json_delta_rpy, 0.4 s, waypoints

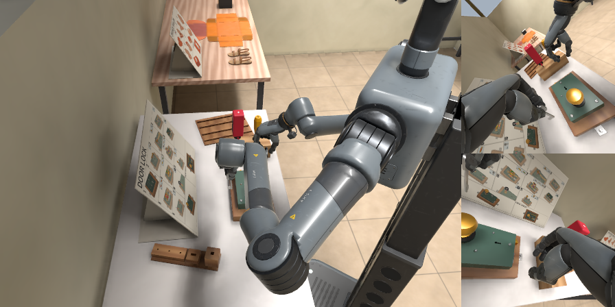R 424 -55 143, 1 1 -100, 98 18 1, 24, tips 17 26 124, 25 67 125, 6 67 125, -13 40 67. L 432 170 204, 1 1 -100, -63 78 0, 0, tips 17 -38 124, 24 -53 126, 6 -53 123, -14 -43 56. Base. Camera 22 803 1005, 40 -61 -69, -84 -54 -1

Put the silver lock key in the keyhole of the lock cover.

{"right": {"position": {"x": 0.0, "y": -0.1, "z": 0.0}, "grip": 0.26, "thumb": {"thumb_x": -0.1, "thumb_y": -0.8, "thumb_z": 0.0}, "index": {"index_x": 0.1, "index_y": -0.2, "index_z": 0.0}, "ring": {"ring_x": 0.0, "ring_y": 0.0, "ring_z": 0.1}}, "left": {"position": {"x": -2.6, "y": -75.6, "z": -13.6}, "rotation": {"roll": -0.4, "pitch": 0.3, "yaw": -47.8}, "thumb": {"thumb_x": 2.4, "thumb_y": -10.9, "thumb_z": -3.3}, "index": {"index_x": -1.1, "index_y": 7.6, "index_z": -3.1}, "middle": {"middle_x": 0.0, "middle_y": 2.4, "middle_z": -1.7}, "ring": {"ring_x": 0.1, "ring_y": -0.1, "ring_z": 0.0}}}
